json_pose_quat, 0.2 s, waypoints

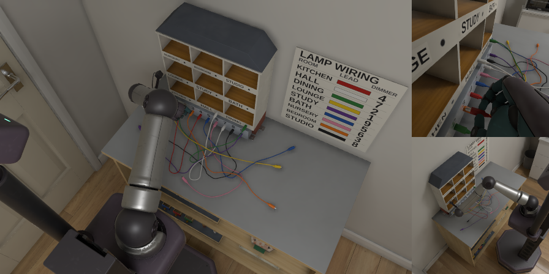R 616 234 72, 50 1 -87, 2 -100 0, 1, tips 18 35 106, 19 56 107, 7 45 63, -10 43 56, -22 42 51. Base. Camera -88 -370 1327, 43 30 -85, 51 -86 -5
{"arm": {"position": [0.616, 0.234, 0.072], "rotation": [0.003, -0.967, -0.008, -0.256], "gripper": 0.001, "thumb": [0.018, 0.035, 0.106], "index": [0.019, 0.056, 0.107], "middle": [0.007, 0.045, 0.063], "ring": [-0.010, 0.043, 0.056], "little": [-0.022, 0.042, 0.051]}, "base": [0.000, 0.000, 0.000]}

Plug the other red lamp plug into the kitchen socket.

{"arm": {"position": [0.624, 0.233, 0.071], "rotation": [0.001, -0.966, -0.001, -0.259], "gripper": 0.000, "thumb": [0.018, 0.043, 0.101], "index": [0.020, 0.047, 0.102], "little": [-0.021, 0.041, 0.051]}}
